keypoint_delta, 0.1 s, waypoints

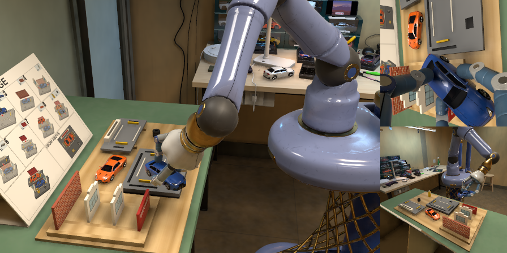R -57 553 802, -43 77 48, 49 64 -59, 40, tips 0 -23 145, 26 12 146, -29 14 146. Base. Camera 684, 0 49 87, 100 0 0

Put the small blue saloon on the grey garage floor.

R508497538469509448470492481t500499500i492498498m507499498 B500500500
